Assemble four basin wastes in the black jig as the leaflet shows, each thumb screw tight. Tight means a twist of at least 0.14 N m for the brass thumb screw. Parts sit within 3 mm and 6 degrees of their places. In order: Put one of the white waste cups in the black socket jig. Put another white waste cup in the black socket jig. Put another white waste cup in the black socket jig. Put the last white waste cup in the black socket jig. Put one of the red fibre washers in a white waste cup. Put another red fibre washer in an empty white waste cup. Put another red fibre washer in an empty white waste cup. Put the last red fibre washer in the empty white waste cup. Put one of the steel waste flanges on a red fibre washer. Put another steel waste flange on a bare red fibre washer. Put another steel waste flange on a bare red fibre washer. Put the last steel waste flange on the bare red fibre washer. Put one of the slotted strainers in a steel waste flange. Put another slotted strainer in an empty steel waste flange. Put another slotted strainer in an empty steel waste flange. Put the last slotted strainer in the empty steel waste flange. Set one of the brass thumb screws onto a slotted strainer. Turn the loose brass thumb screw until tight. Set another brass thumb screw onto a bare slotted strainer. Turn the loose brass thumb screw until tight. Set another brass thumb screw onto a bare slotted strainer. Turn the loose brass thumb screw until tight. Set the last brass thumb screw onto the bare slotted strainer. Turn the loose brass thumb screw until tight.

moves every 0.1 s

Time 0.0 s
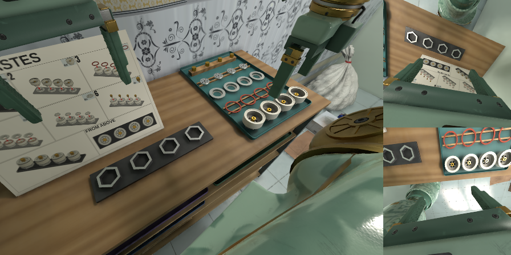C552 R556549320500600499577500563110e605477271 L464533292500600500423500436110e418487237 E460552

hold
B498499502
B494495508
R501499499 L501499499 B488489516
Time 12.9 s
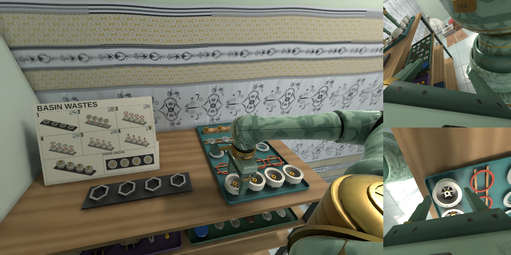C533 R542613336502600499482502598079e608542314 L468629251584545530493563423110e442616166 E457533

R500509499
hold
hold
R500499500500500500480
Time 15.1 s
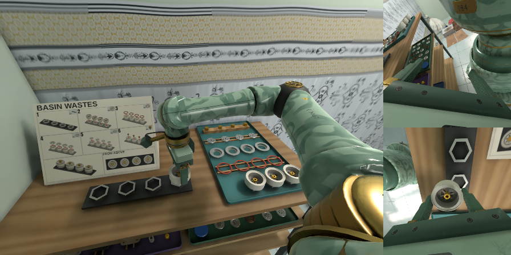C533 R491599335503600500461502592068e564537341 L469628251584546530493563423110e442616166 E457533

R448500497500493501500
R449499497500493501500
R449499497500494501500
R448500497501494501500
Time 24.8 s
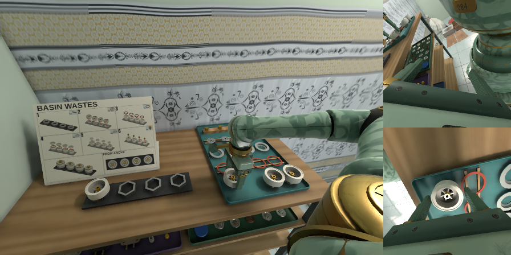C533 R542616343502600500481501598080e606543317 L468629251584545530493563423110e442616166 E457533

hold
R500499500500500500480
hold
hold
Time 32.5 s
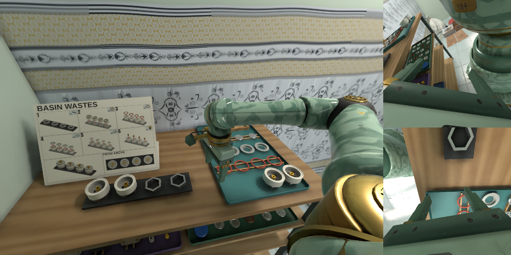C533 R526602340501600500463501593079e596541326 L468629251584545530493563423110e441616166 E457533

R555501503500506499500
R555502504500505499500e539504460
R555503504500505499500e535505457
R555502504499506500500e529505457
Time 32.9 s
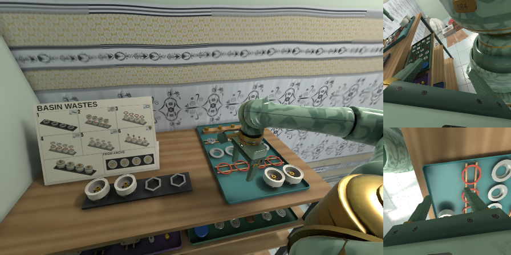C533 R549603341501600499471501596079e613543308 L468629251584545530493563423110e442616166 E457533

R555501503499506499500e524504459
R554501503500505499500
R550502503500505499500
R538507503500504499500
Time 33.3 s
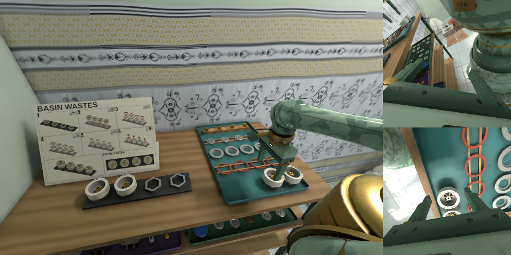C533 R570604342501600498478502598079e621545291 L468629251584545530493563423110e441616166 E457533

R524510502
R511507501500501499500
R503502500e501505497
Re500504498
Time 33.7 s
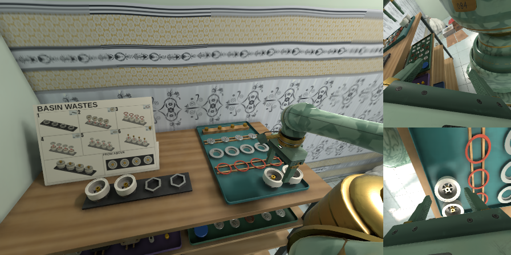C533 R579607342502600498481502598079e623546287 L468629251584545530493563423110e441616166 E457533

hold
hold
R500501500
R500510500
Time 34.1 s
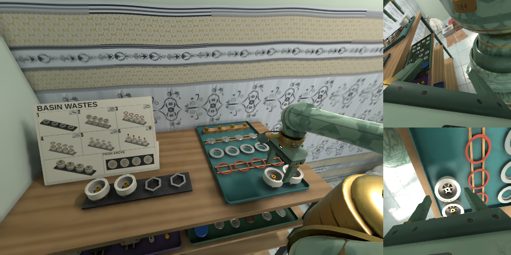C533 R579607342502600498481502598079e623546287 L468629251584545530493563423110e441616166 E457533

R500520500501500501500
R500521500
R500516500
R500509500
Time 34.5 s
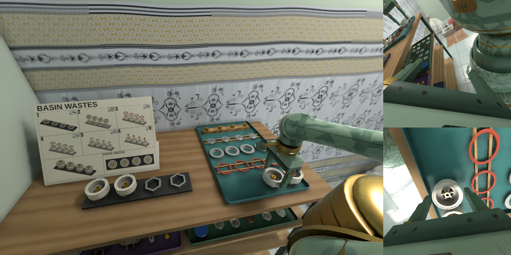C533 R579615342501600498481502598079e622548287 L468629251584545530493563423110e441616166 E457533

hold
hold
R500499500500500500480
hold
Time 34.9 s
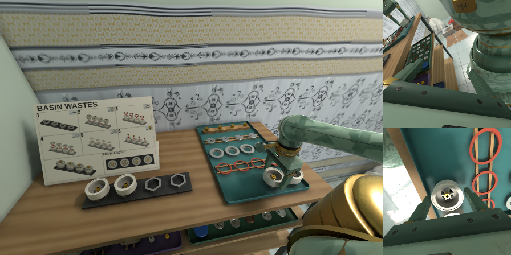C533 R579616342501600499481502598071e622548287 L468629251584545530493563423110e441616166 E457533

hold
hold
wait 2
R500488499e500500499
R498476499e500495500
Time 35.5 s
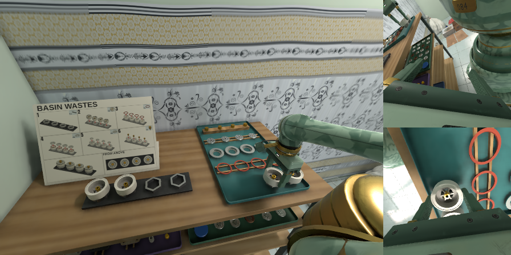C533 R579615342501600498481502598068e623548287 L468629251584545530493563423110e441615166 E457533

R489468499500499500500e498490507
R476465499499497500500e495490516
R462475499499494499500e490492528
R452488498500493500500
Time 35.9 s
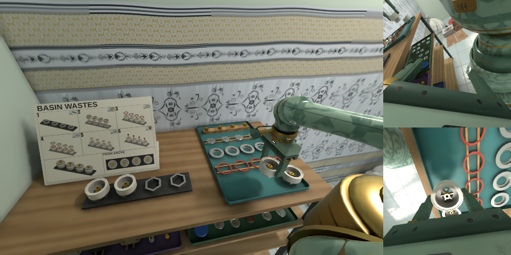C533 R569601343502600499476502597068e620544293 L468629251584545530493563423110e441616166 E457533

R448495497500493500500
R447498497500493501500
R446499497500493501500
R446498497500493501500
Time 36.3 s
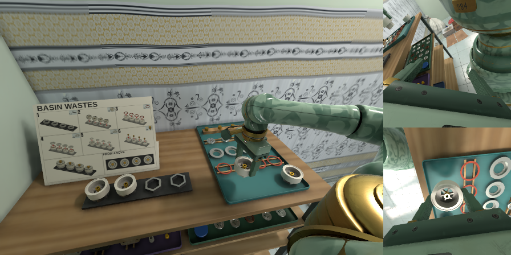C533 R546600342502600499466501594068e610541311 L468629251584545530493563423110e441616166 E457533

R447498497500492500500
R447498497500492500500
R447498498500493501500
R447498498500493501500e456496530
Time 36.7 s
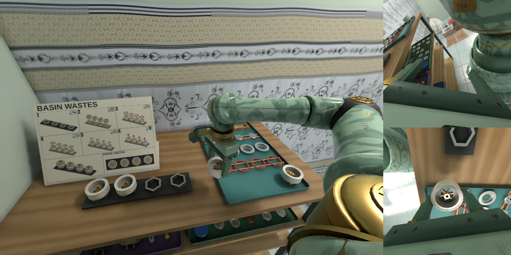C533 R526599341503600499457502590068e592541328 L468629251584546530493563423110e442616166 E457533

R447499497500493501500e451495527
R447499498501493501500e450496523
R447500498501493501500
R447499498500493501500
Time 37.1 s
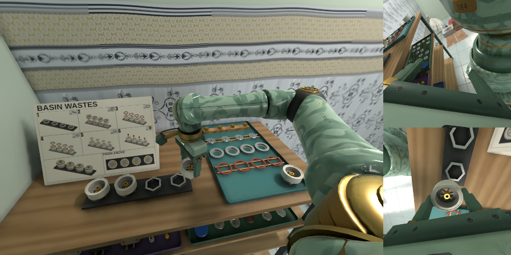C533 R500599341503600500447501584068e570540339 L468629251584545530493563423110e442616166 E457533

R448499497500493501500
R448500498501493501500
R449505498501493501500
R454511499500493501500
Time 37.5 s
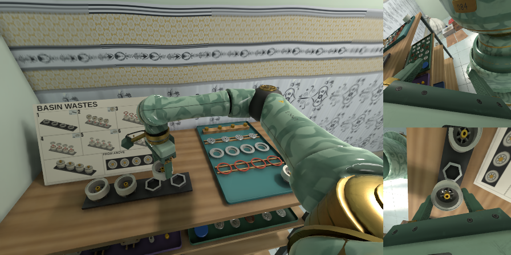C533 R477600340503600501438501578068e548540342 L468629251584545530493563423110e442616166 E457533

R472518500
R490521501
R499514501501500501500
hold
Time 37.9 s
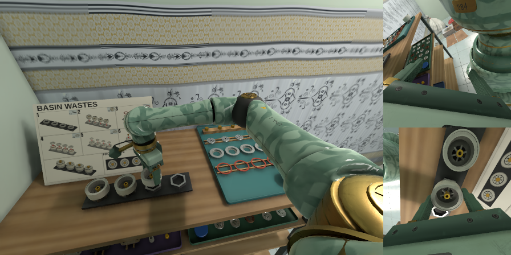C533 R469608340502600501435501576068e540545342 L468629251584545530493563423110e441616166 E457533

hold
hold
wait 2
R500500500
R501502500
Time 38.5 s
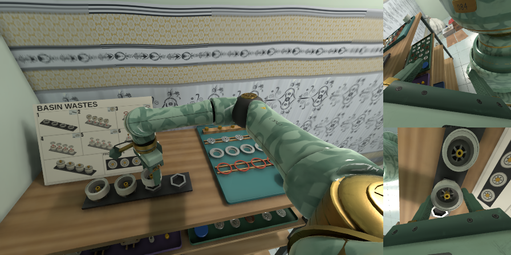C533 R469608340502600501435501576068e540545342 L468629251584545530493563423110e442616166 E457533

R501504500
R500504500
R500505499
R500505499
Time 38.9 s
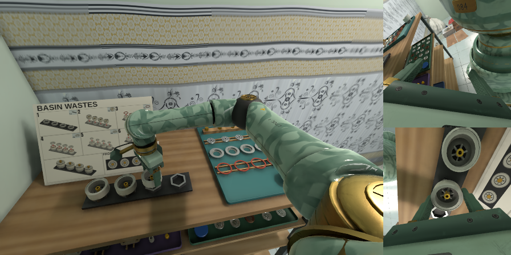C533 R469610340502600501435501576068e540546342 L468629251584545530493563423110e442616166 E457533

R501505500
R501505500
R500505500
R500504500
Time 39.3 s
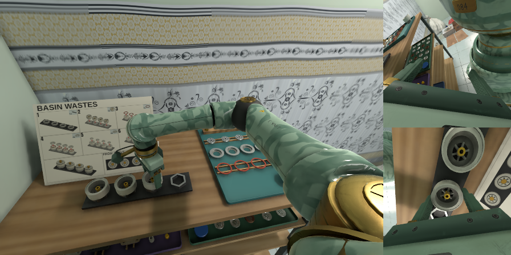C533 R469613340502600501435501576068e540548342 L468629251584545530493563423110e442616166 E457533

R500503499
hold
hold
hold
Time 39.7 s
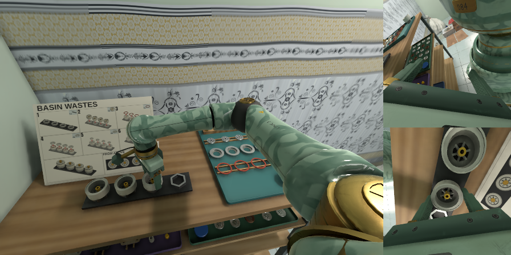C533 R469614340502600501435501576068e540548342 L468629251584545530493563423110e442616166 E457533

R500499500500500500512
hold
hold
hold
R501494500
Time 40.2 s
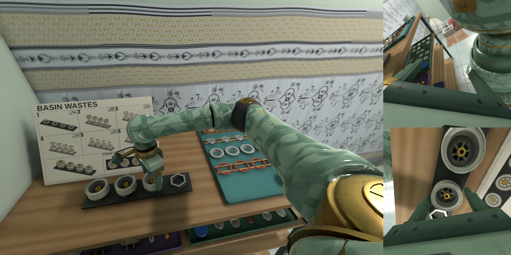C533 R469613340502600501435501576080e540548342 L468629251584545530493563423110e442616166 E457533

R501482500
R509474500
R525474501500503500500
R540480502500505500500
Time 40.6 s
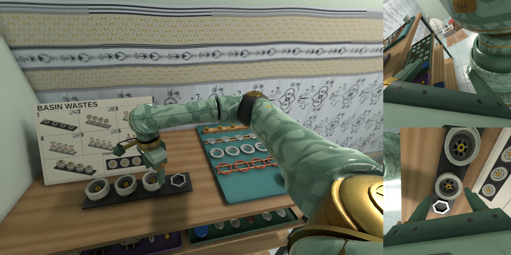C533 R474604340502600501436500577080e545543342 L469629251584545530493563423110e442616166 E457533

R549490503500506500500
R552498503500506499500
R553500503500506499500
R554500503499506499500
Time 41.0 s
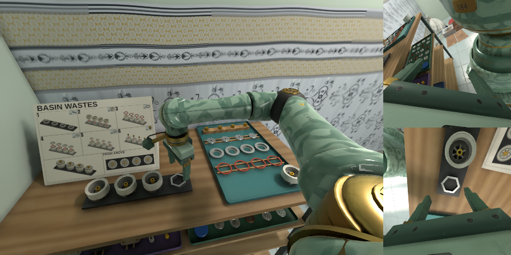C533 R496602341502600502443500582080e567541340 L468629251584545530493563423110e442616166 E457533

R554500503499506500500
R554500503499506500500
R554500503500507499500
R554501503500507499500
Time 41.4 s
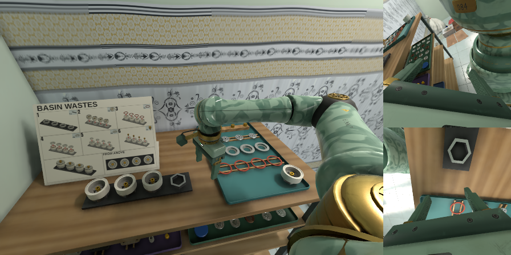C533 R516602342501600500450500587080e589542330 L468629251584545530493563423110e442616166 E457533

R554501503499506499500
R554501503499506499500
R553502503500506499500
R553502503500506499500
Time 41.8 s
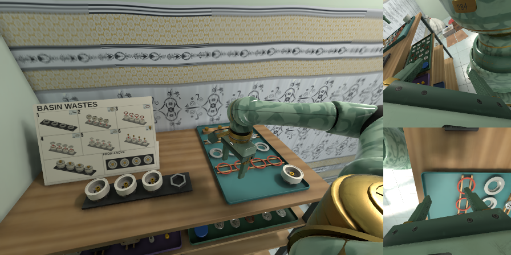C533 R539602343501600499458501591080e607541315 L468629251584545530493563423110e442616166 E457533

R554501503500507499500e530502460
R554501504500507499500e526503460
R553501504500506500500e521502462
R553501503500506499500e517503464
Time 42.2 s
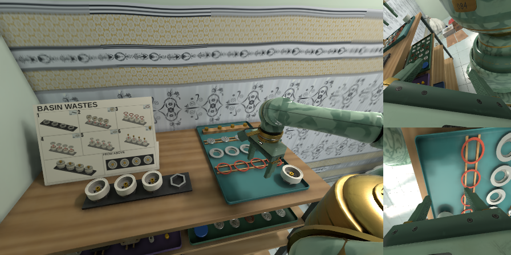C533 R565603345501600499468501595080e619542297 L468629251584545530493563423110e441616166 E457533

R553500503500506499500e514503466
R552500503500506499500e511503469
R552500504500506499500e508504474
R545503503500506500500
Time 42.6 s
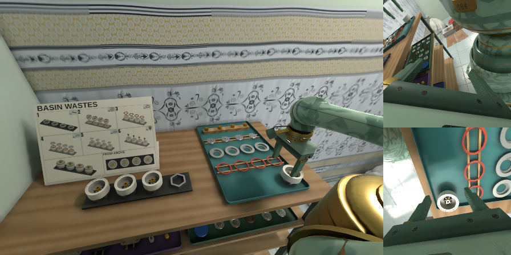C533 R585603345501600498476502597080e624544284 L468629251584545530493563423110e442615166 E457533

R532508501500504500500
R518509501500502499500
R507505501
hold
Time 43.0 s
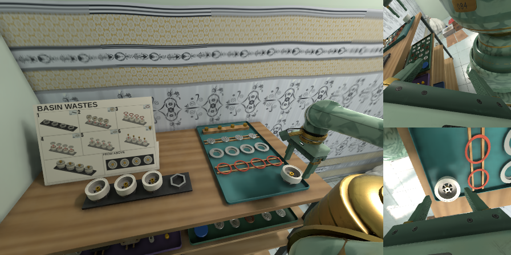C533 R597607346501600498481502598080e624545280 L468629251584545530493563423110e441616166 E457533

R500500500
hold
R500505500
R499515500
R499521500e499510501
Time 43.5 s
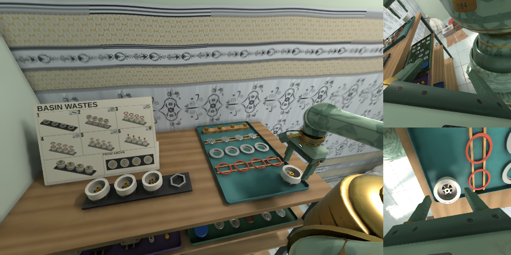C533 R597610346501600498481502598080e624546281 L468629251584545530493563423110e441616166 E457533

R500519500e499512500
R501513500e500505499
R500506499e500501500
hold
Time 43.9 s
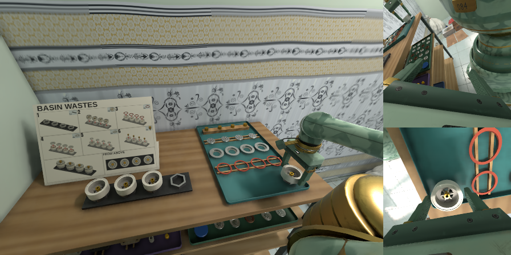C533 R597616346501600498481502598080e624549281 L468629251584545530493563423110e441616166 E457533

hold
hold
R501499500500500500480
hold
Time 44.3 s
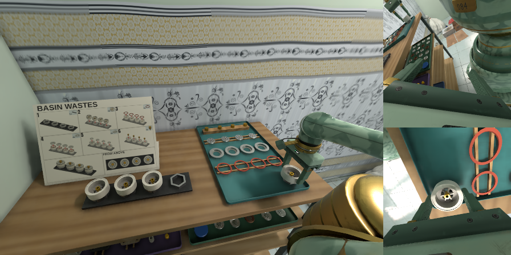C533 R597616346501600498481502598068e624549281 L468629251584545530493563423110e441616166 E457533

hold
hold
hold
R500500500500500500490
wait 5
R499500500
hold
hold
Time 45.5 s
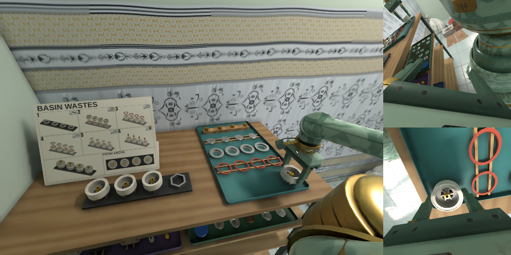C533 R597616346501600498481502598067e624549281 L468629251584545530493563423110e441616166 E457533

hold
R500490500
R499478500
R490468499500499500500e501489500
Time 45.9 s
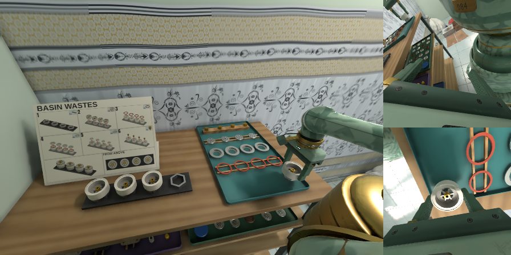C533 R597611346501600498481502598067e624547281 L468629251584545530493563423110e441616166 E457533

R478464498500497500500e499488507
R464474498500495500500e496489516
R454488498500493500500e493492524
R449496498499493500500e491496529
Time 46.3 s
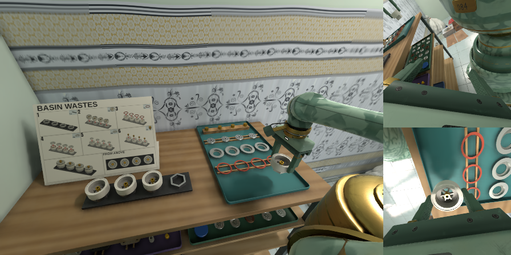C533 R580600346502600499473502596067e623542287 L468629251584545530493563423110e442616166 E457533

R448498498499493501500e487497534
R448498498500492501500e485498534
R448499497500492501500
R447499497500493501500
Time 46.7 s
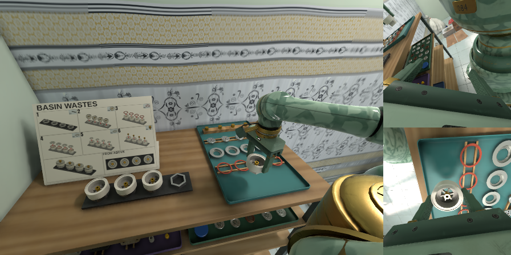C533 R557599345502600498462502593067e617540302 L469628251584545530493563423110e442616166 E457533

R448498498500493501500
R449498498500493500500
R448498498500493500500
R448499497500492501500
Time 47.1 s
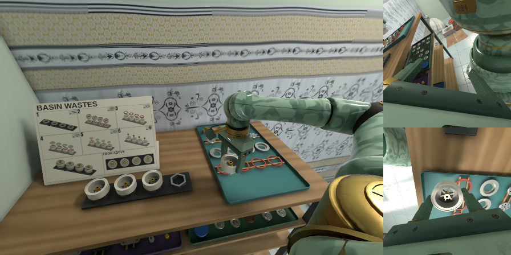C533 R537599345503600499454502589067e603541319 L469628251584546530493563423110e442616166 E457533

R449499497500492501500e461499533
R449499498501493501500
R448498498501493501500
R448499497500493500500
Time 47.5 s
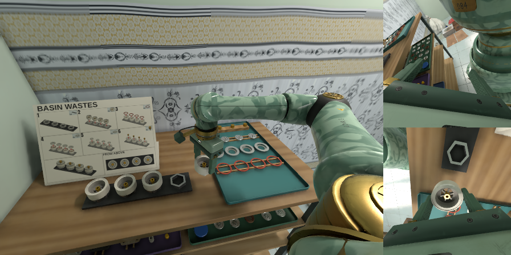C533 R511600344503600500443502582067e585542333 L468629251584545530493563423110e441616166 E457533

R449500498500493500500
R452506498500493501500
R457512498500494501500
R473518499501496501500
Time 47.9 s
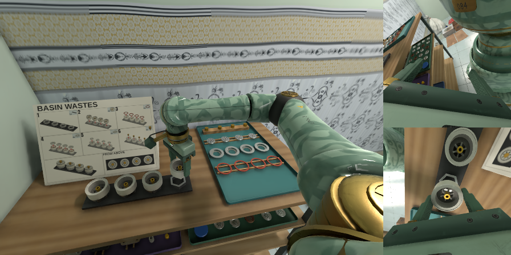C533 R493602344503600500436502577067e564543341 L468629251584545530493563423110e442616166 E457533

R490521500
R500514501
hold
hold
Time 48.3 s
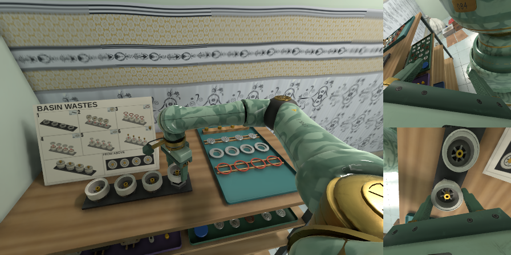C533 R491608344502600501435501576067e562546341 L468629251584545530493563423110e442616166 E457533

hold
hold
hold
R501499500
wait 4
R500501499
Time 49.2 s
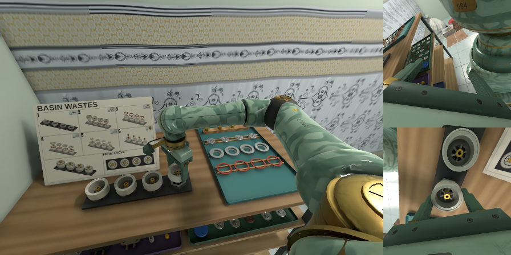C533 R491608344502600501435501576067e562546341 L468629251584545530493563423110e442616166 E457533

R501503499
R501505499
R500505500
R500505500
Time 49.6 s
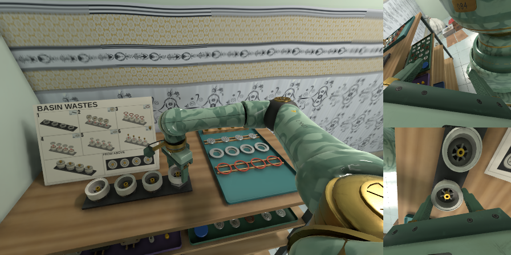C533 R491611344503600501435501576067e562547341 L468629251584545530493563423110e442616166 E457533

R500505500
R500505499
R500505499
R500504500
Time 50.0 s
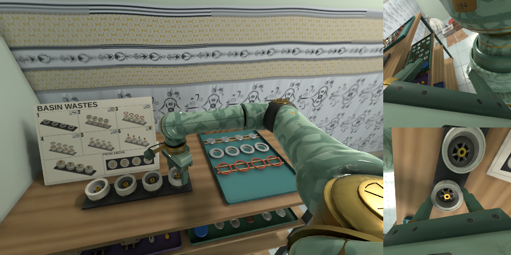C533 R491613344503600501435501576067e562548341 L468629251584545530493563423110e442616166 E457533

R500502500
R500501499
hold
hold
R501499500
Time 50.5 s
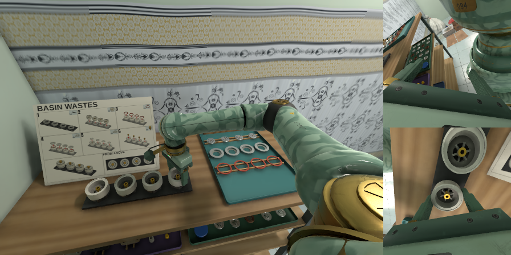C533 R491614344503600501435501576067e562549341 L468629251584545530493563423110e442616166 E457533

hold
R500500500500500500512
hold
hold
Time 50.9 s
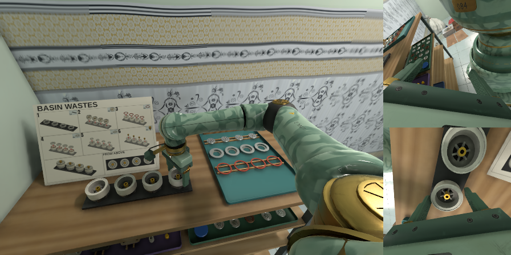C533 R491614344503600501435501576079e562549341 L468629251584545530493563423110e442616166 E457533

hold
R501495499
R501485499
R505477502500501500500
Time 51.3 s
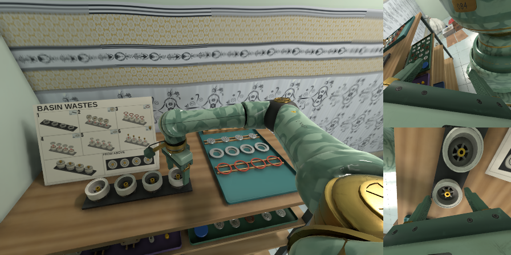C533 R491610344502600501435501576079e562548341 L468629251584545530493563423110e442616166 E457533

R517474507500506500500
R530478511500510500500
R540487513500513500500
R544495515500514500491
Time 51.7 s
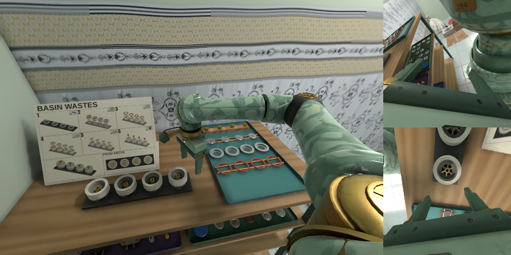C533 R505602349502600501448501585079e574543338 L468629251584545530493563423110e441616166 E457533

R545499516499514500500
R545502516499514499500
R545507516500515499500
R543512515501514499500
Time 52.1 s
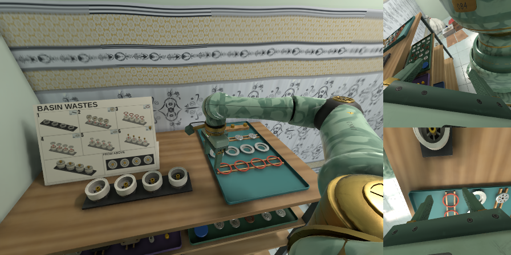C533 R523604355502600499465501594070e590543330 L468629251584545530493563423110e442616166 E457533

R539519513500512500500
R532524511500510500500
R521523508500507500500
R511516504500504500500
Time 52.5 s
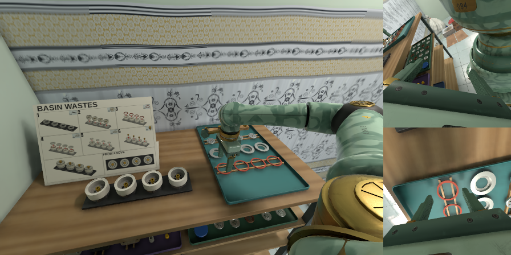C533 R537614359502600499480502598070e597543325 L468629251584545530493563423110e441616166 E457533

R504507501
R501501500
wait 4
R499500499
hold
